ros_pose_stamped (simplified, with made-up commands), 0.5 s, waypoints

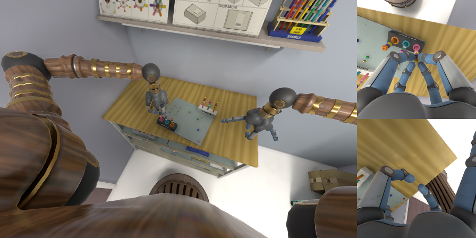R 494 -320 991, 0 0 -100, -98 22 0, 18, tips 0 -19 163, 146 0 157, 0 19 163, -146 0 158. L 533 223 1000, 0 0 -100, -73 68 0, 17, tips 0 18 179, 18 0 179, 0 -18 179, -18 0 179. Base. Camera 105 13 1620, 53 11 -84, 19 -98 0
right_pose: {position: {x: 0.4939, y: -0.3204, z: 0.9914}, orientation: {x: -0.626, y: 0.780, z: 0.002, w: 0.001}}
right_gripper: {position: 0.0184}
right_thumb: {thumb_x: 0.0000, thumb_y: -0.0191, thumb_z: 0.1633}
right_index: {index_x: 0.1459, index_y: -0.0002, index_z: 0.1573}
right_middle: {middle_x: -0.0003, middle_y: 0.0189, middle_z: 0.1626}
right_ring: {ring_x: -0.1458, ring_y: -0.0002, ring_z: 0.1575}
left_pose: {position: {x: 0.5326, y: 0.2229, z: 1.0001}, orientation: {x: 0.400, y: -0.917, z: -0.002, w: 0.001}}
left_gripper: {position: 0.0169}
left_thumb: {thumb_x: 0.0000, thumb_y: 0.0185, thumb_z: 0.1787}
left_index: {index_x: 0.0180, index_y: 0.0003, index_z: 0.1788}
left_middle: {middle_x: 0.0000, middle_y: -0.0181, middle_z: 0.1786}
left_ring: {ring_x: -0.0180, ring_y: 0.0004, ring_z: 0.1791}
base: {forward: 0.0000, left: 0.0000, turn_left: 0.000}

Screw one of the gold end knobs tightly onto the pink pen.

right_pose: {position: {x: 0.4938, y: -0.3202, z: 0.9901}, orientation: {x: -0.626, y: 0.780, z: 0.002, w: 0.000}}
right_thumb: {thumb_x: 0.0000, thumb_y: -0.0192, thumb_z: 0.1633}
right_index: {index_x: 0.1460, index_y: -0.0003, index_z: 0.1573}
right_middle: {middle_x: -0.0003, middle_y: 0.0190, middle_z: 0.1626}
right_ring: {ring_x: -0.1452, ring_y: -0.0002, ring_z: 0.1582}
left_pose: {position: {x: 0.5326, y: 0.2223, z: 0.9987}, orientation: {x: 0.768, y: -0.641, z: -0.001, w: -0.001}}
left_gripper: {position: 0.0165}
left_thumb: {thumb_x: 0.0000, thumb_y: 0.0182, thumb_z: 0.1788}
left_index: {index_x: 0.0183, index_y: 0.0003, index_z: 0.1793}
left_middle: {middle_x: 0.0000, middle_y: -0.0176, middle_z: 0.1786}
left_ring: {ring_x: -0.0177, ring_y: 0.0004, ring_z: 0.1787}
base: {forward: 0.0000, left: 0.0001, turn_left: 0.000}
